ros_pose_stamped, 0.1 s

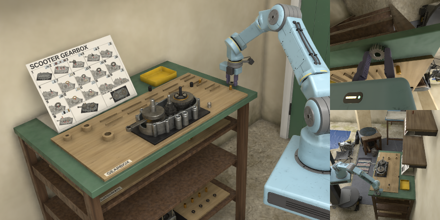R 536 -398 18, 1 -1 -100, -96 28 -1, 32. Camera -102 1148 847, 48 -72 -50, -85 -52 -8
pose: {position: {x: 0.5359, y: -0.3985, z: 0.0175}, orientation: {x: -0.601, y: 0.799, z: -0.006, w: 0.003}}
gripper: {position: 0.0322}

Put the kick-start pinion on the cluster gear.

pose: {position: {x: 0.5381, y: -0.3917, z: 0.0395}, orientation: {x: -0.604, y: 0.797, z: -0.006, w: 0.003}}
gripper: {position: 0.0224}
